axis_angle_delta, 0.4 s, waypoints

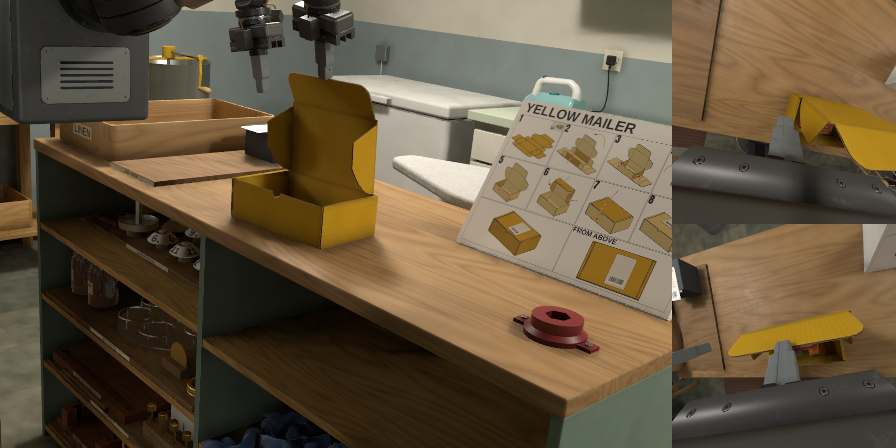R 551 3 290, 28 20 -94, 19 -97 -15, 0. L 537 191 235, 12 -15 -98, 20 -96 18, 0. Base. Camera -338 -1216 454, 59 76 -29, 80 -59 8

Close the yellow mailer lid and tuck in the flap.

right position: -2.9 -0.5 -5.2; rotation: 0.13 -0.98 -0.16 5.7
left position: 0.3 0.0 -0.1; rotation: -0.01 1.00 -0.01 0.1
base: 0.0 0.0 0.1
